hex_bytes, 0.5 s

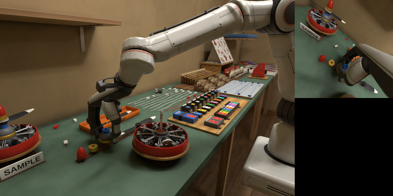R -131 301 557, 4 100 2, -78 2 62, 47, tips 21 32 176, 34 100 178, 9 101 178, -15 61 80, -31 59 72. Base. Camera 334, 0 29 96, 100 -1 0

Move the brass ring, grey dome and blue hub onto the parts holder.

80E80B91D800800800C34800800800800800800800800800800800800800800800800800800
